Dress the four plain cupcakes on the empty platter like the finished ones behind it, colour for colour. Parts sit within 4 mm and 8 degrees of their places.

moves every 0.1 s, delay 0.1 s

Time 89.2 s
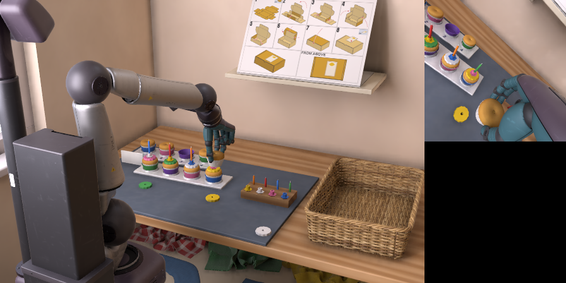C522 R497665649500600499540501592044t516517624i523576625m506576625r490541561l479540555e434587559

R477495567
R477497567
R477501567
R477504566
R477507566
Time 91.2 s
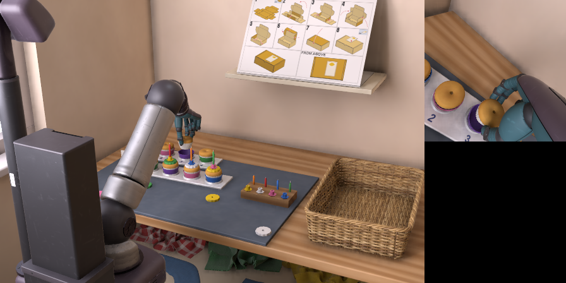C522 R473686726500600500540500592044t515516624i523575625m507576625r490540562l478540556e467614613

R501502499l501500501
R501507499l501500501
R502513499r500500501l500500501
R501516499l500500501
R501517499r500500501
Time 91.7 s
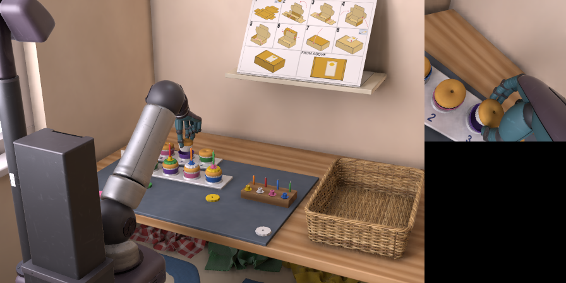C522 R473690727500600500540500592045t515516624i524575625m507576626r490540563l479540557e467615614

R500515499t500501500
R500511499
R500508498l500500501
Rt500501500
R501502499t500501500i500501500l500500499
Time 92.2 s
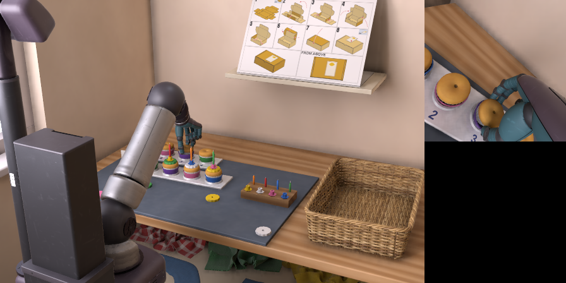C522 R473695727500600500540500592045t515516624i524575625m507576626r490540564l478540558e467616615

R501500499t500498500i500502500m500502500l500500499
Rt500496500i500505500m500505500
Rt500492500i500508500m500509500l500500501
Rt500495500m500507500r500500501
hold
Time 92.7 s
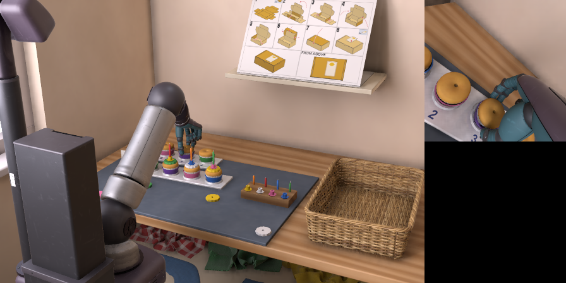C522 R473695727500600500540500592059t515509625i524583625m507584626r490540564l478539558e467616615

Rm500501500r500500502l501500501
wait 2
R500494499
R500488499
R500479499
R501474498
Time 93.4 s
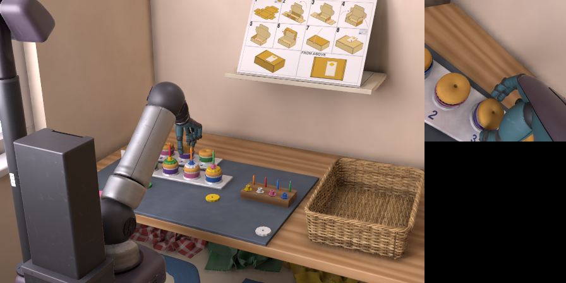C522 R473693727500600500540500592060t515509624i524584625m507585626r490540566l479539559e467615615

R501474498
R500479499
R500487499
hold
hold
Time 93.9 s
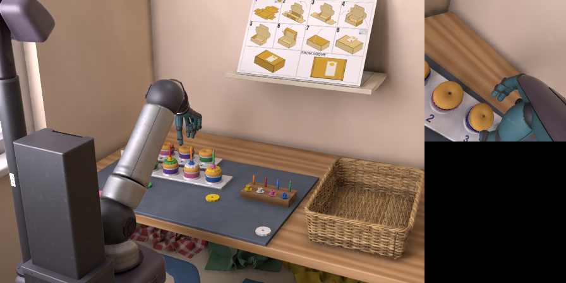C522 R473685727500600500540500592060t515509624i524584625m507585626r490540566l479539559e466613613

hold
hold
Rt500498500i499504500m499495498
Rt500491501i497511501m498481489
Rt500484500i494517500m499462468
Rt500482498i494516498m500466460
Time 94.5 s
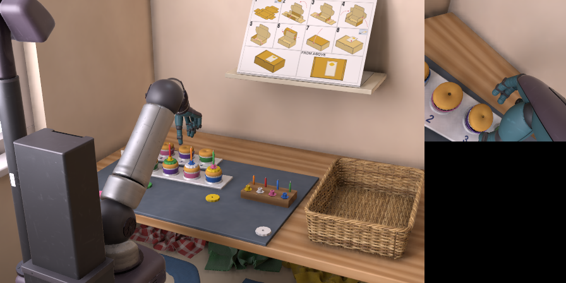C522 R473684727500600500540500592064t515500625i521596626m505563613r490540566l479539559e466613613

Ri494510497m501480462
Rt500493498i497504498
hold
Rm501500497
hold
hold
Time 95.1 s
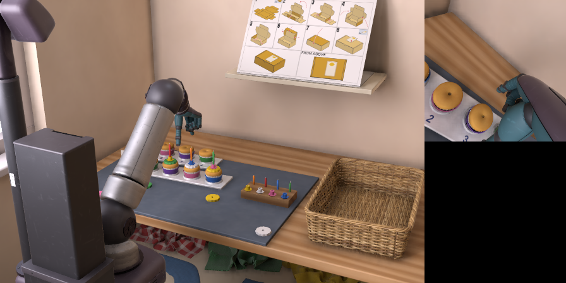C522 R473684727500600500540500592070t515488623i515602625m507544574r490540566l479539559e466613613

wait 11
R500492498500499500500t500513502i500494501
R500482497500498500500t500517500i500489500
R497466493t500516498e503493490
R494455486500497500500t500511491e501486483
R486454472500497500500t501512485i500493489e497477471
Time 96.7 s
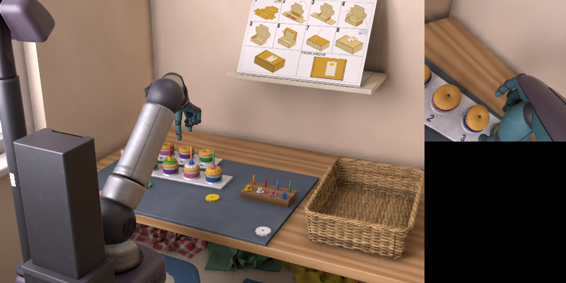C522 R472678725500600500539500592047t515505622i515590626m507544574r490540566l479539559e467612612

R479462459500496500500t501509490i500489488
R472480448500496500500t500501502i500494496m500500498r500500498l500500499
R470497443500496500500t500499499i500500495m499500500r499500500l500500501
R469513442500496500500t499500496i500500494
R471523443500495500500t500501494m500500501r500500501
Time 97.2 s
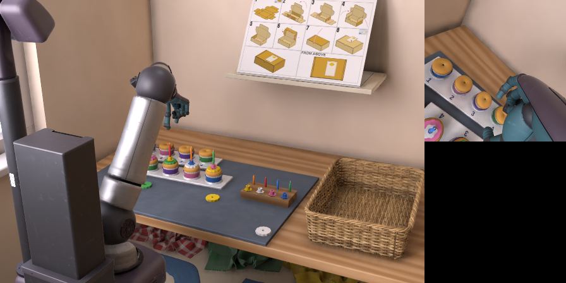C522 R460668705501600501533499595034t516514612i516581613m506544574r490540566l479539560e461597591

R472530445499495501500
R473536448499496501500t500501498i500499498
R474540451499496501500
R476544454500496500500
R478546458500496500500
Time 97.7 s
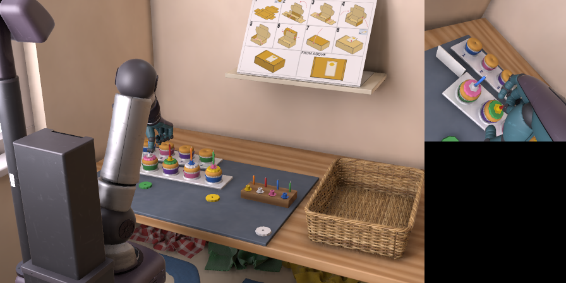C522 R448684684500600500527500596031t515515608i516579609m506544574r490540566l479539560e452591578

R481546464500497500500e490497498
R486538473500497500500
R490529482
R495517490499498500500
hold
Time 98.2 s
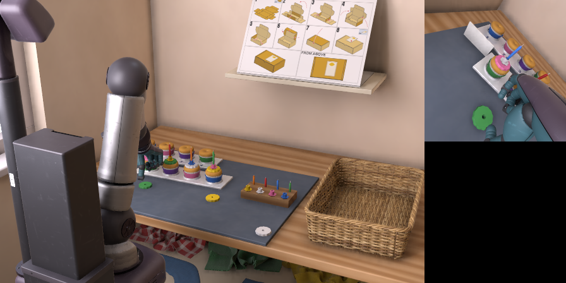C522 R442699674500600500523500597031t515515608i516579609m506544574r490540566l479539560e448590579

hold
hold
hold
R500504498
R501509498
R501514498
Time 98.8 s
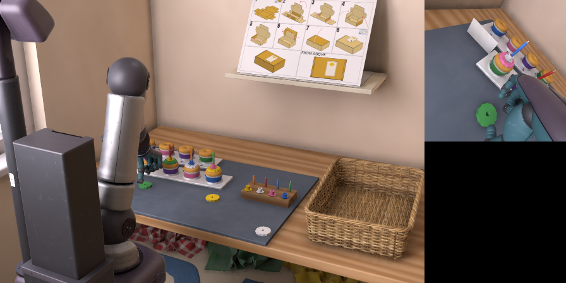C522 R442701673500600500522500598031t515515608i516579609m506544574r490540566l479539560e448591580

R501515499
R500515499
R500512499
R500508499
R501505498
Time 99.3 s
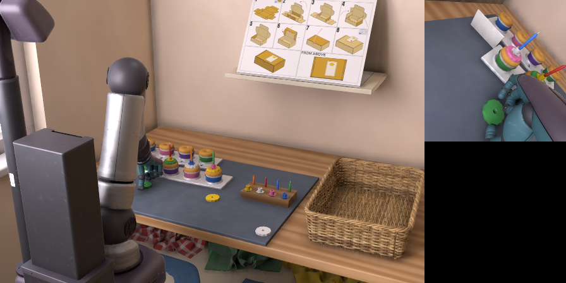C522 R442707673500600500522500598031t515515608i516579608m506544574r490540566l479539560e448592584

hold
hold
Ri500499500
Rt501503499i501494499
Rt501504499i501494500
hold
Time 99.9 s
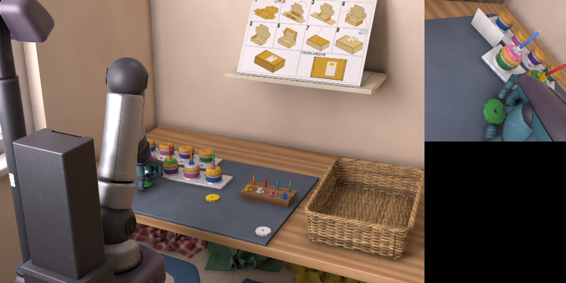C522 R442707673500600500522500598029t516517607i516577607m506544574r490540566l479539560e447592585

R500501499t501505500i501495501
hold
Ri500495500
Rt500499500i500499500
Rt499500499i500497499m500500499r500500499l500500499
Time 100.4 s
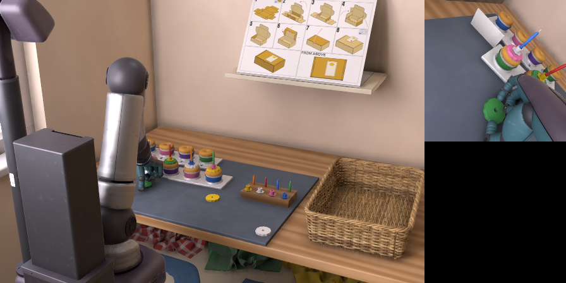C522 R442707674500600500522500597022t517521607i516573608m506544574r490540566l479539560e447592585

Rt500502499i501496499m500500497r500500497l500500497
Rt500502499
Rt501503499i501495499m500500497r500500497
Rm500500497r500500497l501501498
Rm500500497r500500497l501501498
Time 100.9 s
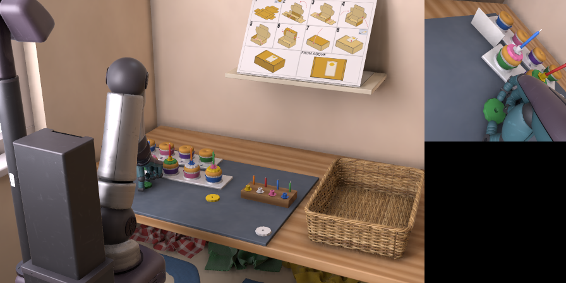C522 R442707673500600500522500597022t517521606i517572607m506544571r490540563l479540557e447592585

Rm500500497r500500497l501501498
Rm500500497r500500497l500500498
R500496498m500500497l500500498
R500489499
R501475500t499503500m500501498r500501499l500501498
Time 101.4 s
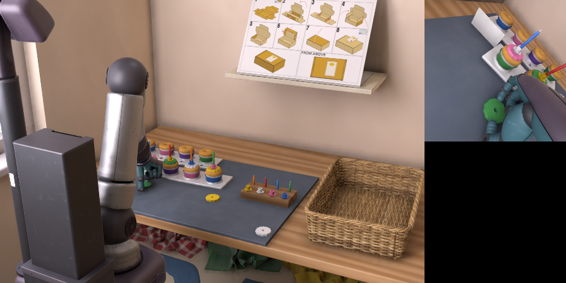C522 R442707673500600500522500598021t517522606i517572607m506544566r490540559l479540554e447592585

R502460502
R505448506
R508441513t500503499r499501499
R514443523
R519449534
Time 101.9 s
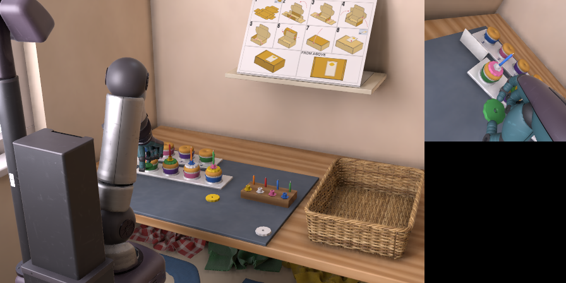C522 R445686678501600500523500597021t516522607i517571607m506545565r490542557l478541552e449589574

R525461544e526510520
R530473551e532516533
R533486555e534521542
R534495557e532526547
R533503558501500500500
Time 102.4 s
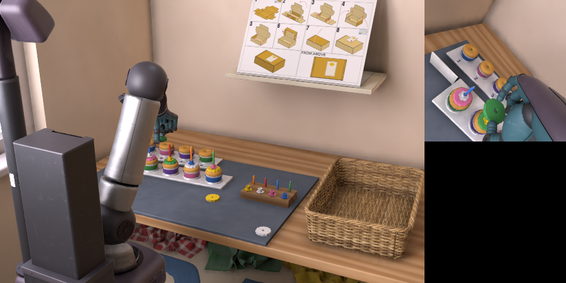C522 R457675699500600499522501598021t516522607i517571607m506545565r490542557l478541552e462596587

R533509558
R532515555
R530520551
R525521542
R518519531
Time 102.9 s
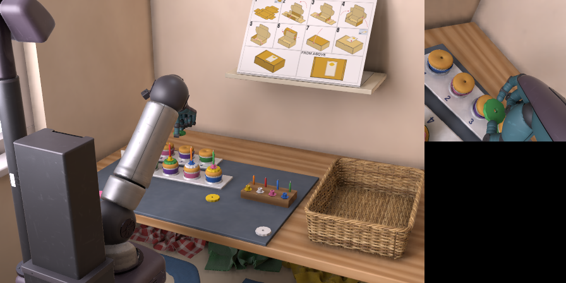C522 R470680720500600499522501598021t516522607i517571607m506545565r490542557l478541552e470608604

R511513518
R506507508
hold
R500500500
hold
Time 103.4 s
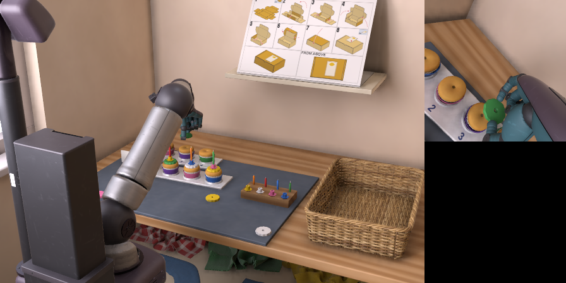C522 R474685727500600500522500598021t516522607i517571607m506545565r490542557l478541552e472615612

R500499499
R500500499
R500505498
R500511498
R500517498
R500520499
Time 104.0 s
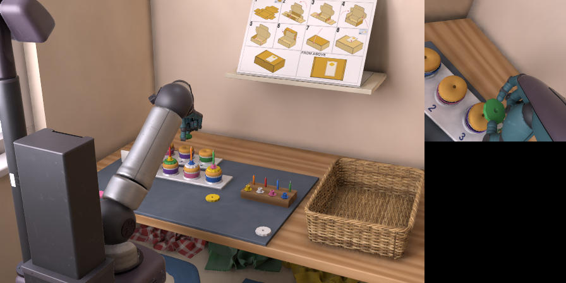C522 R474687727500600500522500598021t516522607i517571607m506545565r490542557l478541552e472616612

R500519499
R500515499
R500510498e504505503
R500506498t501503499i500497500
R501503499t500501500i500499500
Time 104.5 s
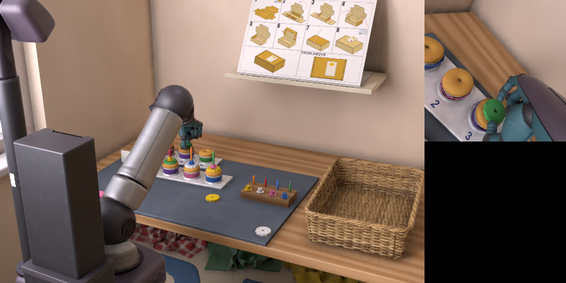C522 R474694726500600500522500598021t517522607i517571607m506545565r490542557l478541552e473618613

R500501499t500499500i500501500
Rt499496500i500503499
Rt499495500i500505499
Rt499494500i499506500m500499504r500499504l500500502
Rt500497501m500499507l500500503
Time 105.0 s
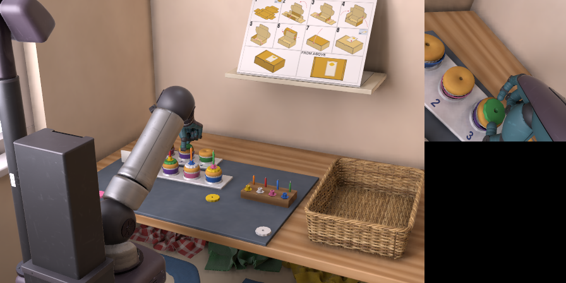C522 R474695726500600500522500598027t516518607i517575607m506545565r490542557l478541552e473618614

Rm500499507l500498505
Rm500500505r500500502l500499503
Rm500500503r500500502
Rt500500499r500500502l500500502
Rm500500501r500500502
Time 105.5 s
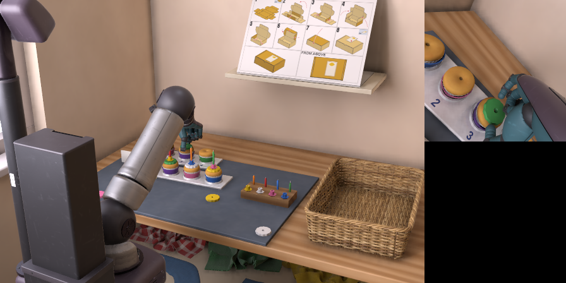C522 R474695726500600500522500598030t516516607i516578607m506543574r490541563l478540558e473618614

Rr500500502
Rr500500502l501500501
hold
R500495499t500499501i500500501
R500487499r500499501l500499501
R501474496
R503459492
R506450482
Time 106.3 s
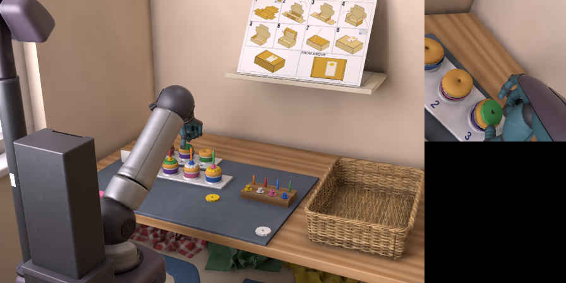C522 R474690726500600500522500598031t516515608i516579608m506544574r490540566l478539560e473616611

R510448469
R514454456l501500500
R518464446
R520475440e503471444
R521484436e501474442
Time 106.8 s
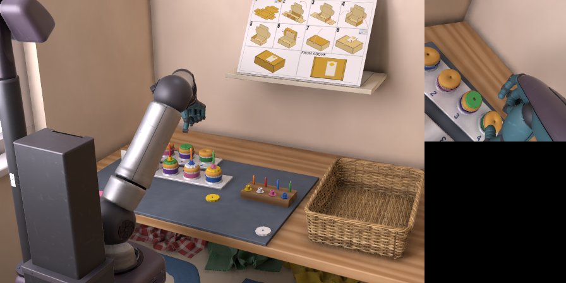C522 R478672713500600501522499597031t516515608i516578608m506544574r490540566l479539560e473606598

R521492434
R521498433
R521505434
R521511435
R520519437
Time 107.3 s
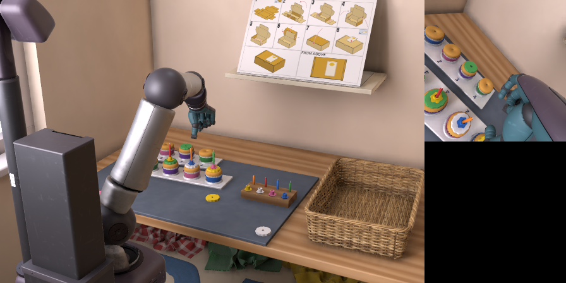C522 R487669683500600501522499598031t516515608i516578608m506544574r490540566l479539560e468594569

R520526439
R518533443e497497465
R517540447
R514546454
R512550462
